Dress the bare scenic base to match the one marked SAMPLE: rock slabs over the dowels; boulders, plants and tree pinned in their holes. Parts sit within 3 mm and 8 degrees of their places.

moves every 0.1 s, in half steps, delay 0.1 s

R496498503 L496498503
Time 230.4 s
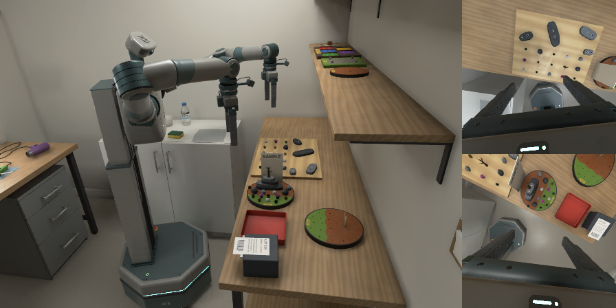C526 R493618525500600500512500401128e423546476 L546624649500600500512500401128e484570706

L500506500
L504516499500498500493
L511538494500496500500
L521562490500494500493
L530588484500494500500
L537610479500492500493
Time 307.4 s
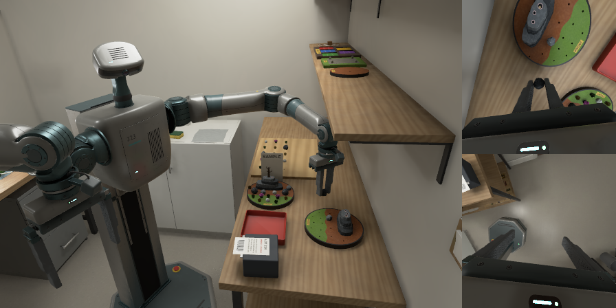C526 R415618372500600500444500417128e330546380 L583680509499600501407500462030e541598585

L508524411
L505528442
L502526469
L500518488
hold
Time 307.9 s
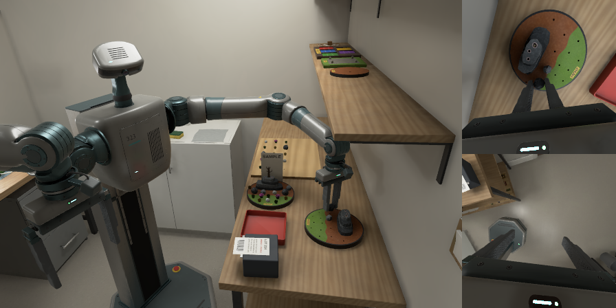C526 R415618372500600500444500417128e330546380 L585686493500600500407500463030e543601567

hold
L498498500500502500500
hold
hold
hold
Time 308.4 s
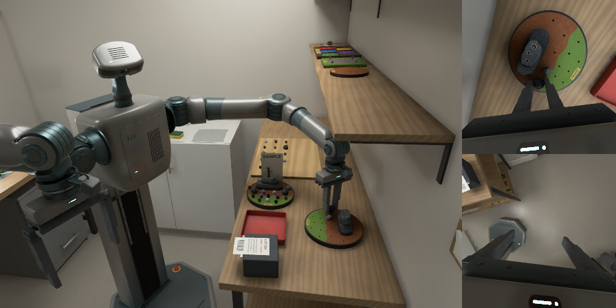C526 R415618372500600500444500417128e330546380 L585686493500600500407500463030e543602566

hold
L501500504
L501504504
L500508502
L498510502
L498510502
L498510502
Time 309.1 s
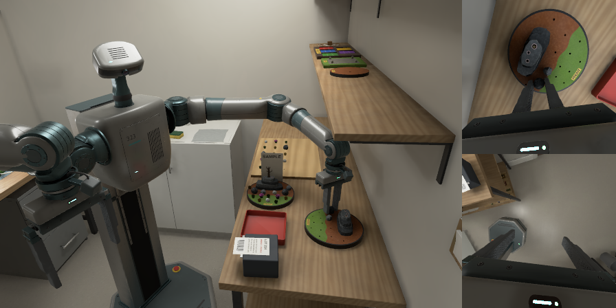C526 R415618372500600500444500417128e330546380 L585688493500600500407500463030e543603566

L498512502
hold
L498504502
hold
hold
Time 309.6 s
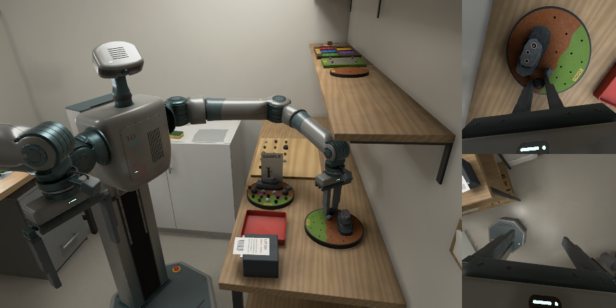C526 R415618372500600500444500417128e330546380 L585690493500600500407500463030e543604566

hold
hold
L498502502
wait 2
L498500502500500500510
L498500502500500500506
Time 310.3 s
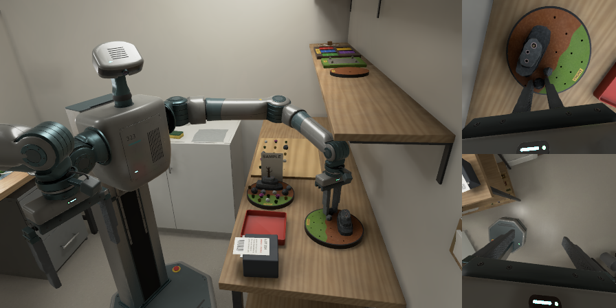C526 R415618372500600500444500417128e330546380 L585690493500600500407500463030e543604566

L500496502
L498482502
L498464502
L497434507
Re506500499 L497412517e499454518
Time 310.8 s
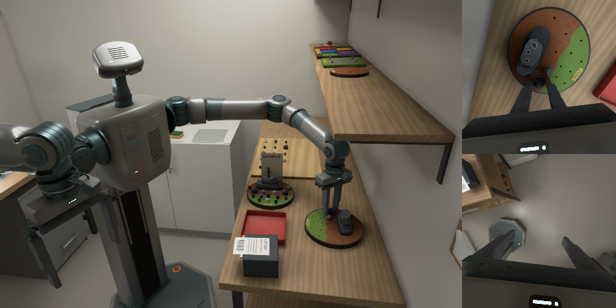C526 R415618372500600500444500417128e330546380 L585688493500600500407500463036e543603566

L492402546e497446547
L487408582
L477428616500502502500
L472450642
L468470655500504502500
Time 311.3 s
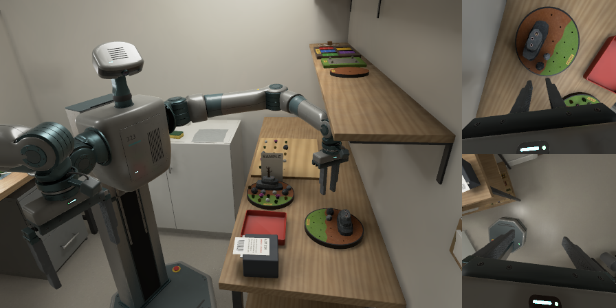C526 R415618371500600500444500417128e330546380 L583670504501600500407500464036e542593580

L465486659500504500500
L461496660500506500500e449504640
L457502661500506502500e439508640
L455504659500506502500e431510633
L450504658500506502500
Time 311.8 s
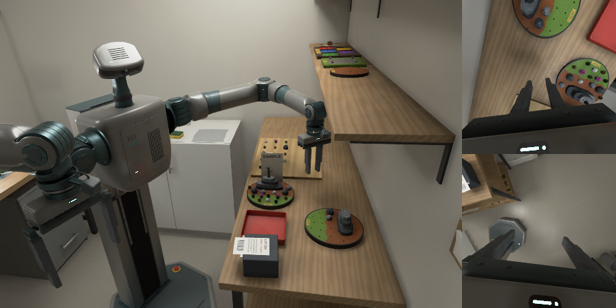C526 R415618372500600500444500417128e330546380 L576667537501600500406501467036e532593611

L448506656500506502500
L446504655502506502500
L443504653502506500500
L439504654502506500500
L437504652500506500500
